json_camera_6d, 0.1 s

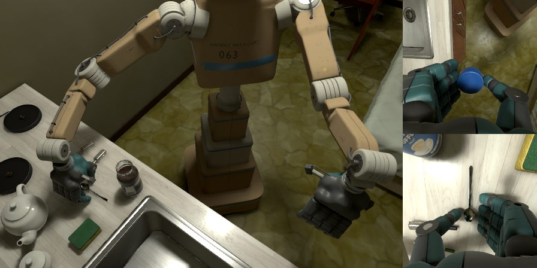R -457 202 1104, 2 57 82, -47 73 -50, 41, tips 0 -35 180, 43 32 183, 14 32 183, -14 32 183, -43 32 183. L 361 236 861, -13 61 78, 54 -62 57, 56, tips 0 44 180, 43 -37 183, 14 -37 183, -14 -37 183, -43 -37 183. Camera 1027, -1 -60 -80
{"right": {"position": [-0.457, 0.202, 1.104], "rotation": [0.882, 0.377, -0.283, -0.471, 0.729, -0.497], "gripper": 0.041, "thumb": [0.000, -0.035, 0.180], "index": [0.043, 0.032, 0.183], "middle": [0.014, 0.032, 0.183], "ring": [-0.014, 0.032, 0.183], "little": [-0.043, 0.032, 0.183]}, "left": {"position": [0.361, 0.236, 0.861], "rotation": [-0.830, -0.497, 0.255, 0.544, -0.615, 0.571], "gripper": 0.056, "thumb": [0.000, 0.044, 0.180], "index": [0.043, -0.037, 0.183], "middle": [0.014, -0.037, 0.183], "ring": [-0.014, -0.037, 0.183], "little": [-0.043, -0.037, 0.183]}}

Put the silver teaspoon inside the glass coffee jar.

{"right": {"position": [-0.457, 0.202, 1.105], "rotation": [0.881, 0.379, -0.281, -0.472, 0.729, -0.495], "gripper": 0.035, "thumb": [0.000, -0.030, 0.180], "index": [0.043, 0.027, 0.183], "middle": [0.014, 0.027, 0.183], "ring": [-0.014, 0.027, 0.183], "little": [-0.043, 0.027, 0.183]}, "left": {"position": [0.361, 0.237, 0.861], "rotation": [-0.830, -0.497, 0.254, 0.543, -0.615, 0.572], "gripper": 0.041, "thumb": [0.000, 0.019, 0.173], "index": [0.043, -0.026, 0.181], "middle": [0.014, -0.026, 0.181], "ring": [-0.014, -0.026, 0.181], "little": [-0.043, -0.027, 0.181]}}
